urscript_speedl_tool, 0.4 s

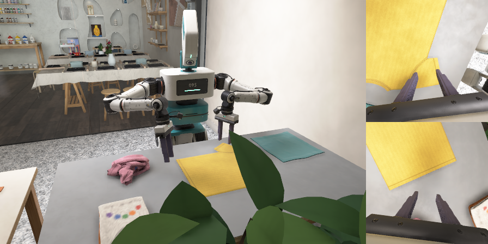R -65 600 1003, 15 97 -19, -25 -15 -96, 57. L 245 631 1249, 0 100 -1, -72 1 70, 57. Base. Camera 1478, 0 38 92, 100 0 0

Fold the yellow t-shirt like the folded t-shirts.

speedl(in_tool([0.021, -0.134, 0.027, 0.21, -0.15, -0.59]), a=5) # right
rq_move(164) # right
speedl(in_tool([-0.049, 0.030, 0.012, -0.01, -0.02, 0.50]), a=5) # left
rq_move(163) # left
set_base([0.000, 0.000, 0.000])
